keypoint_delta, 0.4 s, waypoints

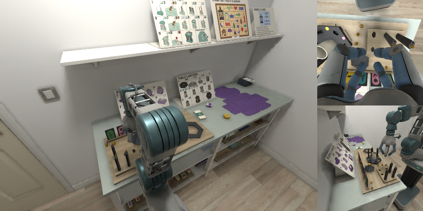R -117 537 465, 1 100 1, -97 0 25, 32, tips 0 -25 157, 25 0 157, 0 25 157, -25 0 157. Base. Camera 752, 0 58 81, 100 0 0

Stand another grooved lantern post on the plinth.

R453543450499500498499500499i501500500m500500500r500500500 B500500500
